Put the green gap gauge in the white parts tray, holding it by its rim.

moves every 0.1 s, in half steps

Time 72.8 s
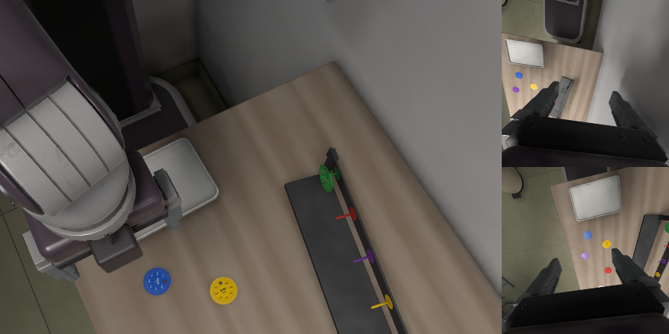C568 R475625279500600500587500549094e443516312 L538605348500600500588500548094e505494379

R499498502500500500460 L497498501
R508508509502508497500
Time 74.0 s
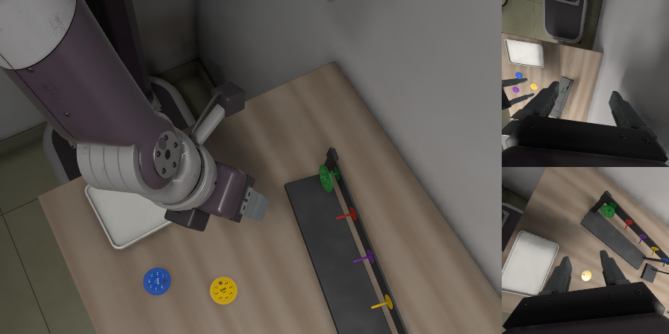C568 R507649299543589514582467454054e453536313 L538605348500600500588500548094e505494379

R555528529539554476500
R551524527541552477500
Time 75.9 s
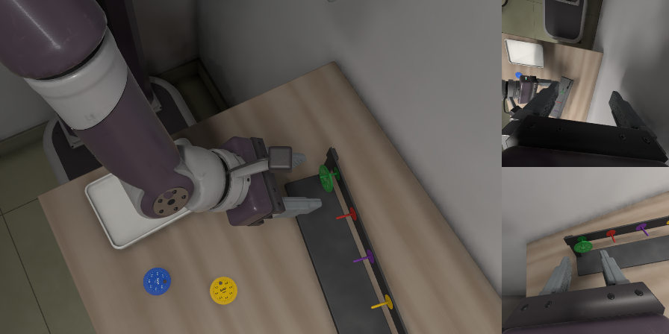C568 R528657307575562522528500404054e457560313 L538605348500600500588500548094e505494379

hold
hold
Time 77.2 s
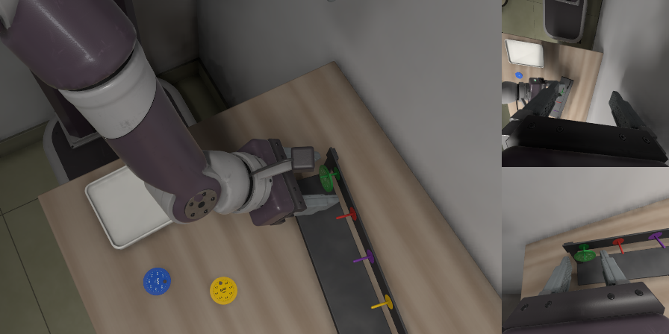C568 R534660310575561526533500406054e461565313 L538605348500600500588500548094e505494379

R497498501500500500460
R497498501500500500490
R497498501498500499490
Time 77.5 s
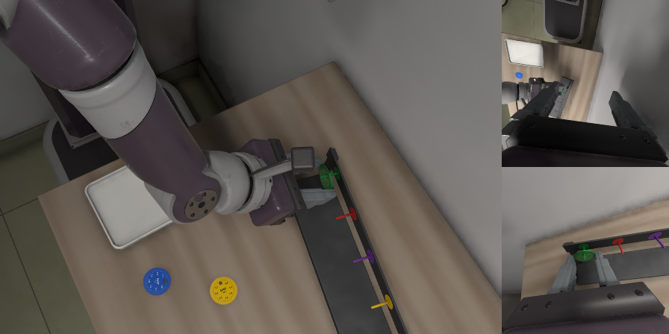C568 R534660310574561526533500406037e461565313 L538605348500600500588500548094e505494379

R497498501498500499490
hold
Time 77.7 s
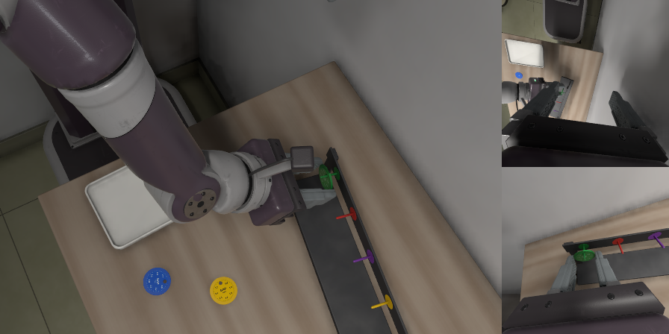C568 R534660310575561526533500406037e461565313 L538605348500600500588500548094e505494379

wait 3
R494496499
R489494499
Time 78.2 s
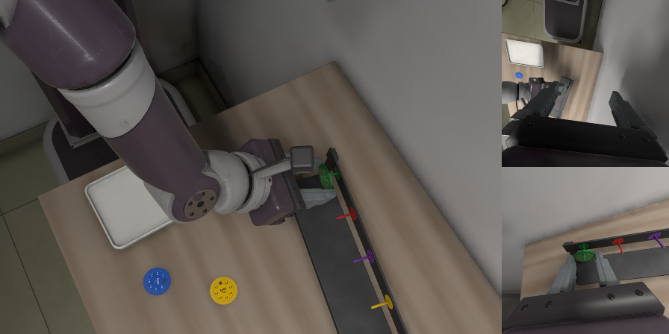C568 R533660310575561526533500406037e461565313 L538605348500600500588500548094e505494379

R484492496
R478494494
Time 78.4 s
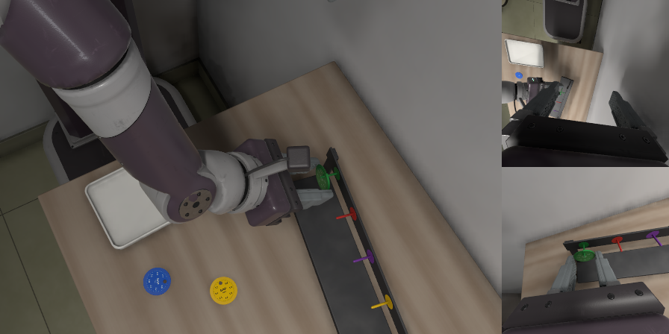C568 R532660309575562526533499406037e460564313 L538605348500600500588500548094e505494379

R473492491
R471492490499498502500
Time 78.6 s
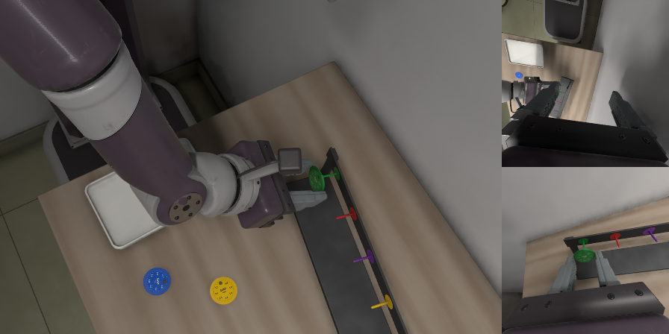C568 R530659308575561526533499406037e459563312 L538605348500600500588500548094e505494379

R470494492492496507500
R468494491482494511500
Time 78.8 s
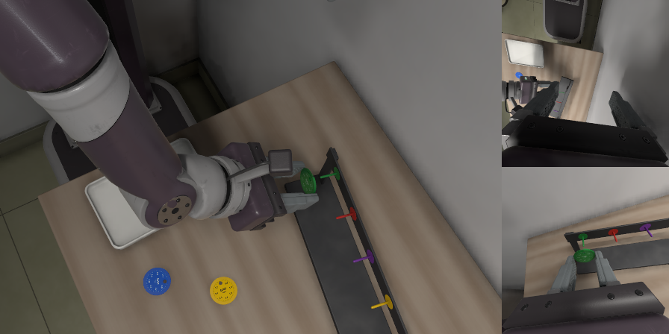C568 R527659307573563525534498406037e457561311 L538605348500600500588500548094e505494379

R454496492473490519500
R439498490466486524500
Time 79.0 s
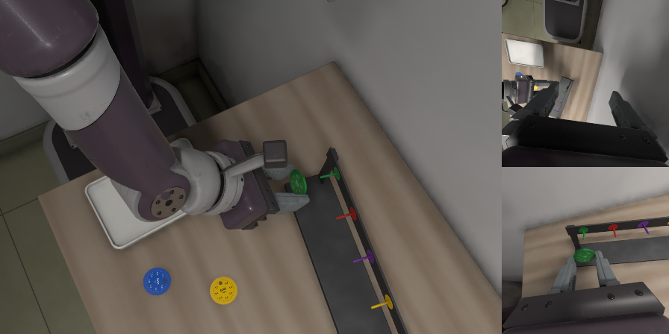C568 R522658306569570521537492408037e456556312 L538605348500600500588500548094e505494379

R425502494463484529500
R419506497464482530500
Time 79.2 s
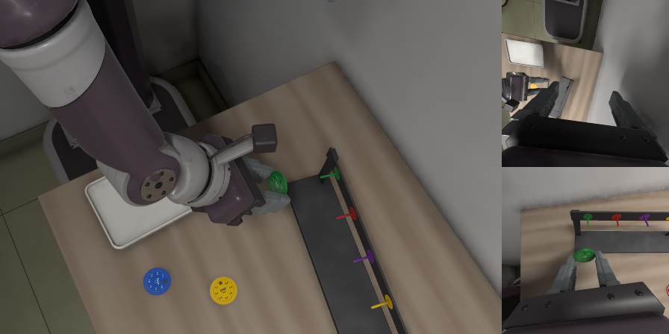C568 R515658305560578515544484412037e454551315 L538605348500600500588500548094e505494379

R415510500466480531500
R411512502465478533500
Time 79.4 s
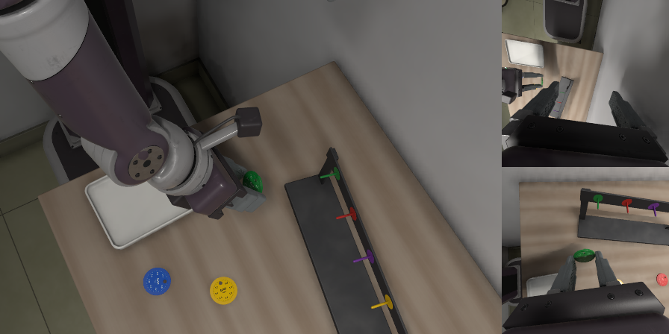C568 R506659306551586509552479417037e452547317 L538605348500600500588500548094e505494379

R410516504467478534500
R412518505471478534500
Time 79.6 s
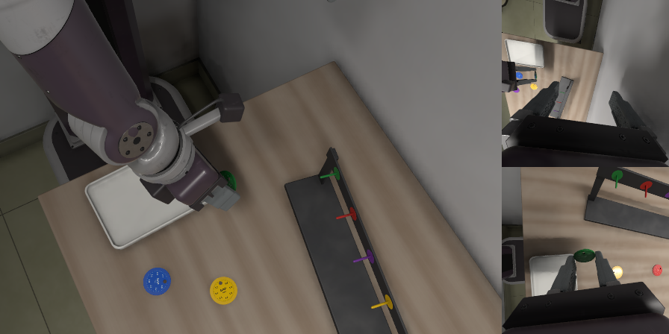C568 R497661306540592503561476424037e450544320 L538605347500600500588500548094e505494379

R416522505473478535500
R423524506472476537500
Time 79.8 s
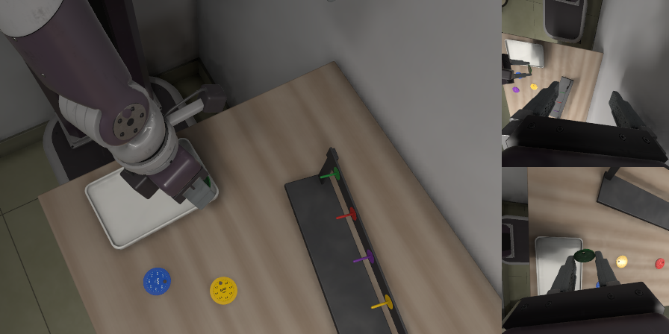C568 R489663306528596497569477432037e450543322 L538605348500600500588500548094e505494379

R431528509474476538500
R439528509476476537500
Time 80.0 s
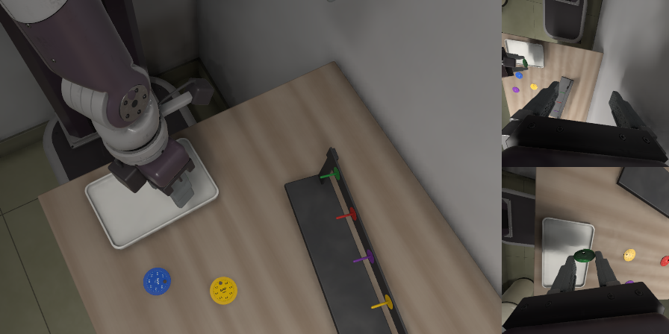C568 R482666307516598490578481440037e453543323 L538605348500600500588500548094e505494379

R453530505479478536500
R466530503482478536500
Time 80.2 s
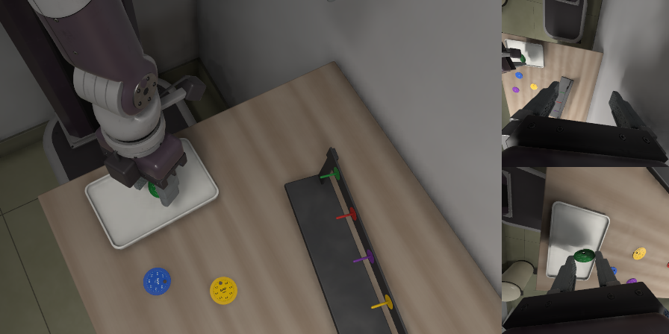C568 R478668308507599485583486446037e459545324 L538605348500600500588500548094e505494379

R477526503487482532500
R487518502492488523500
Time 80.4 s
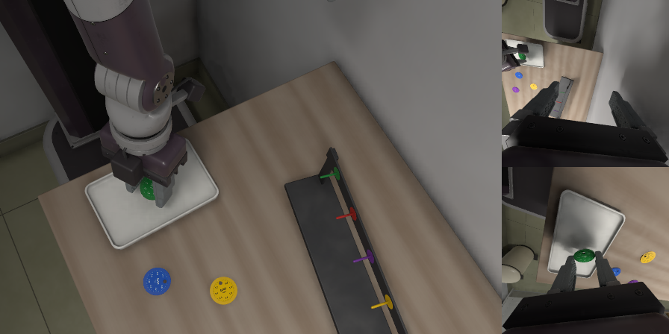C568 R474672308494598479589496455037e466547325 L538605348500600500588500548094e505494379

R495510501496494511500
R497502501
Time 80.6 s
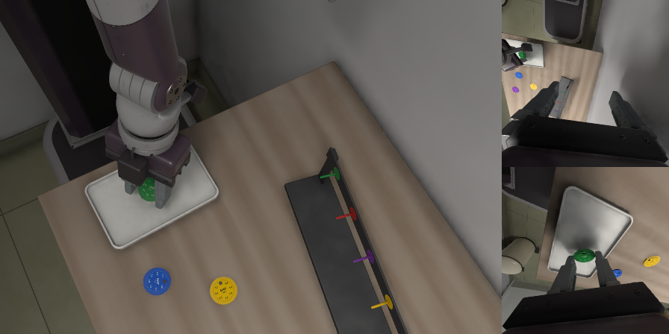C568 R474673308489597477590500457037e470549325 L538605348500600500588500548094e505494379

hold
hold
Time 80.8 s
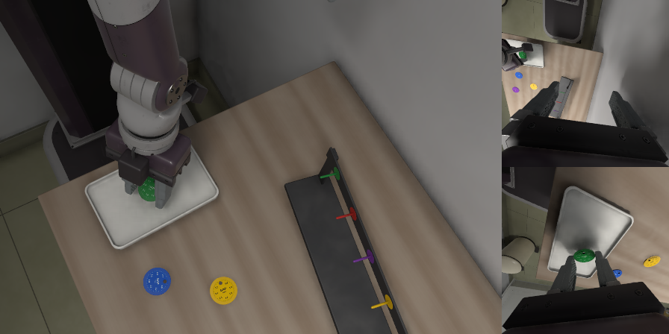C568 R474673308489597477590500457037e470549326 L538605348500600500588500548094e505494379

R499508502505500496500
R501516503510500494500
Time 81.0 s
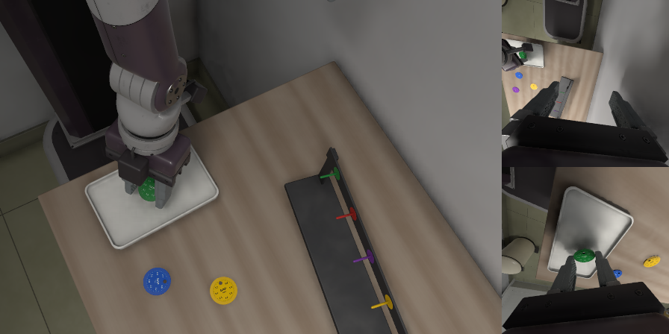C568 R474674308490597478590499457037e469549325 L538605348500600500588500548094e505494379

R500520504516500493500
R501518503514500492500
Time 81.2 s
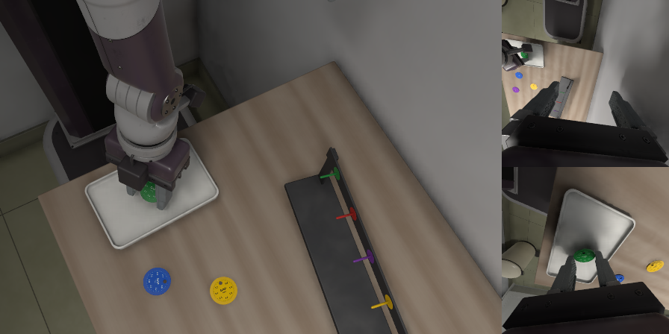C568 R474676309492598483590500457037e469551323 L538605348500600500588500548094e505494379

R498514503510500494500
R498508503507500495500
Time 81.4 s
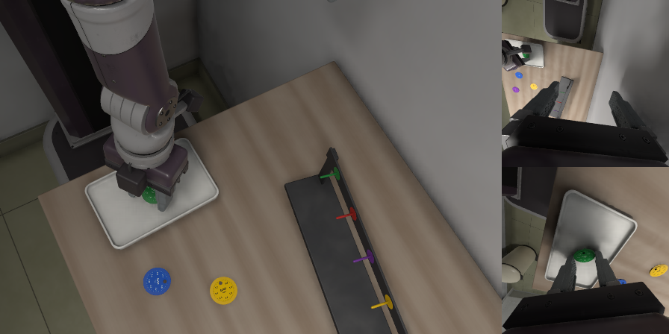C568 R474678309494599487590499457037e468552321 L538605347500600500588500548094e505494379

R499504502
R499502502503500499500
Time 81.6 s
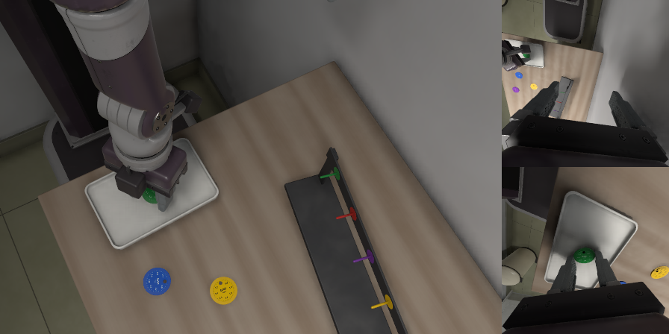C568 R474679309496599489590499457037e467553320 L538605348500600500588500548094e505494379

hold
hold
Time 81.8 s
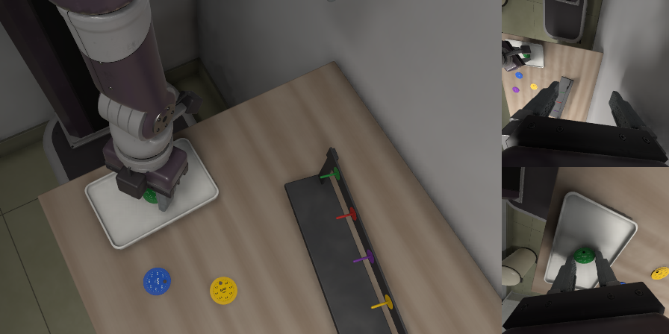C568 R474679309495599489590499457037e468553320 L538605348500600500588500548094e505494379

R497498501500500500517
hold
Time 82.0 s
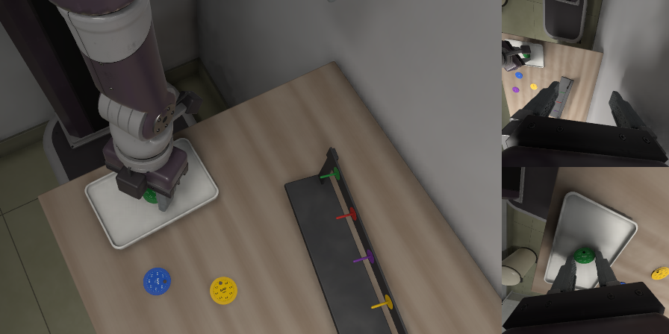C568 R474679309495599489590500457048e468553320 L538605348500600500588500548094e505494379

hold
hold
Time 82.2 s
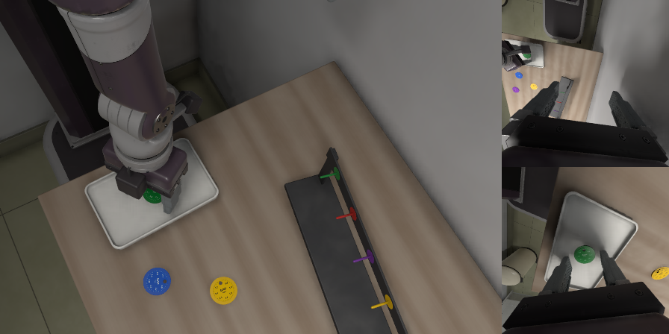C568 R474679309495599489590500457054e468553320 L538605348500600500588500548094e505494379

hold
R497490501
R497476501500500500511
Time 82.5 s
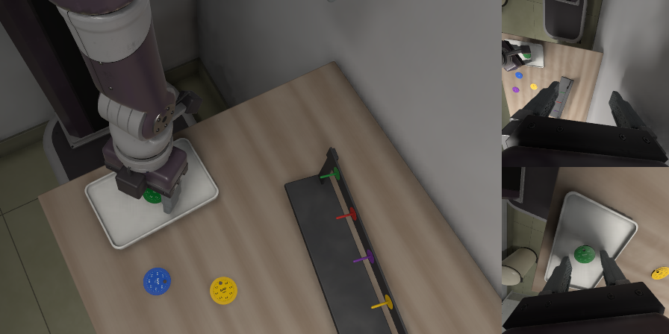C568 R474679309495599489590500457054e468552320 L538605348500600500588500548094e505494379

R499452502
R499428502500500500526
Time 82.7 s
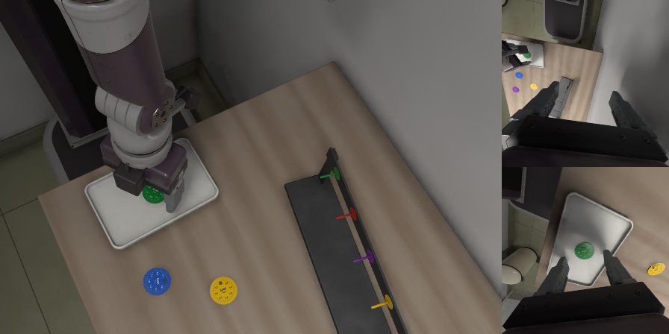C568 R475674309495599489590499457065e468548320 L538605347500600500588500548094e505494379

R498408503
R499400506499500502509
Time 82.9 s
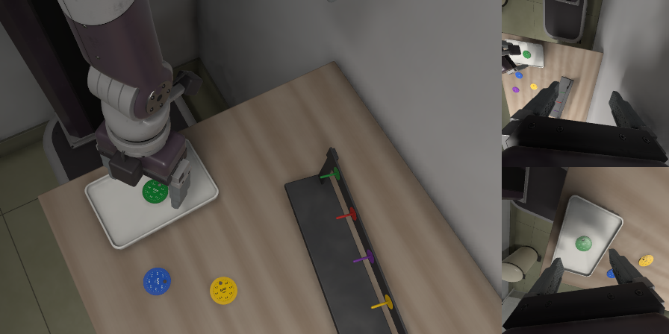C568 R475664309496599489590499457085e467538320 L538605348500600500588500548094e505494379

R498410508
R496430507
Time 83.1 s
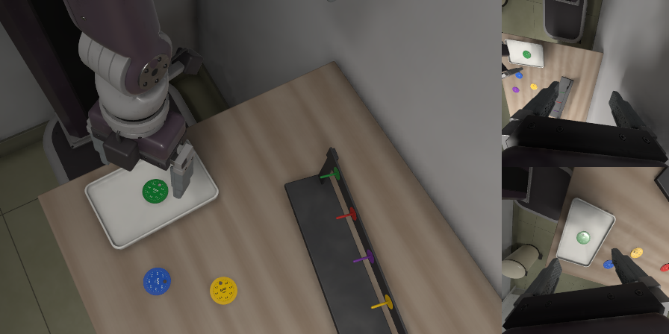C568 R475654310495599489590499457094e467529322 L538605348500600500588500548094e505494379

R495460504
hold
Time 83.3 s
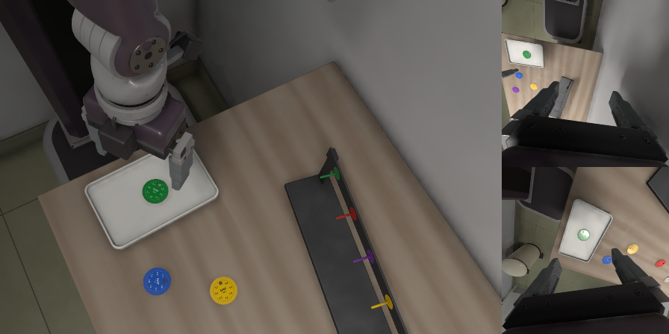C568 R475649310495599489590499457094e466524322 L538605348500600500588500548094e505494379

hold
hold
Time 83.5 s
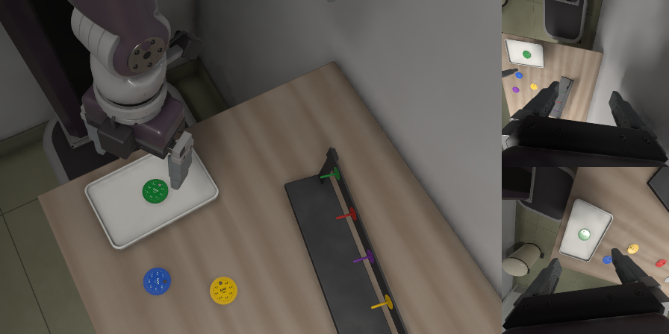C568 R475650310495599489590500457094e466524322 L538605348500600500588500548094e505494379

hold
hold
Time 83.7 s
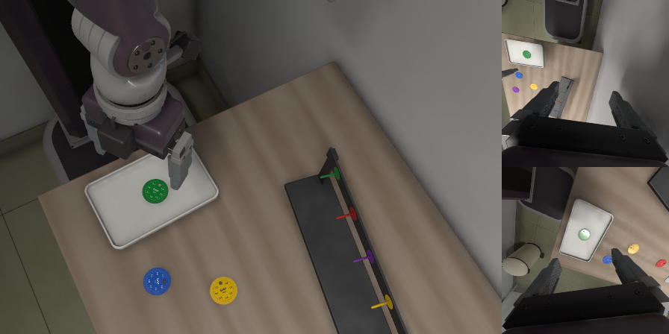C568 R475650310495599489590500457094e466524322 L538605348500600500588500548094e505494379

hold
hold
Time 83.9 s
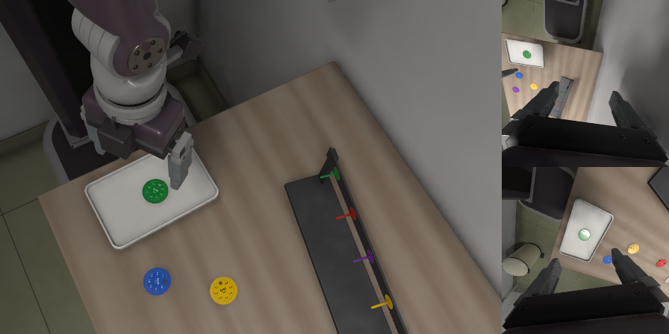C568 R475650310495599489590500457094e466524322 L538605348500600500588500548094e505494379

hold
hold
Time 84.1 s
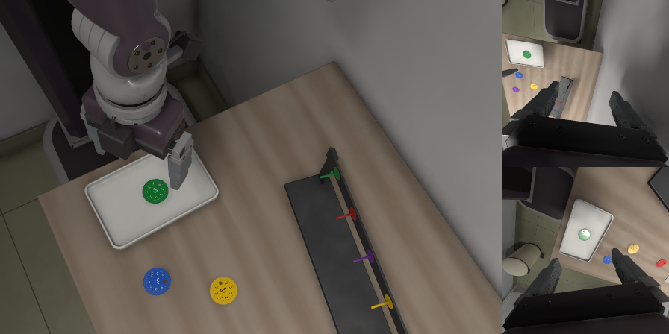C568 R475650310495599489590500457094e466524322 L538605348500600500588500548094e505494379

hold
hold
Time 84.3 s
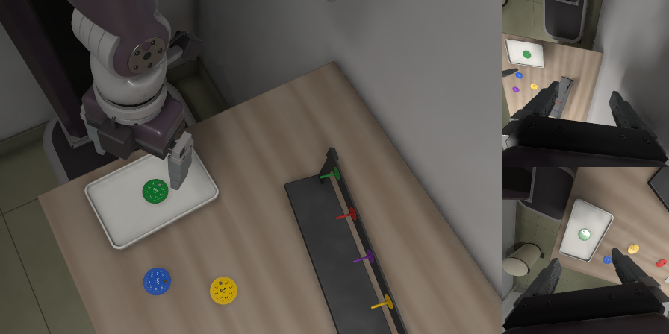C568 R475650310495599489590500457094e466524322 L538605348500600500588500548094e505494379

done
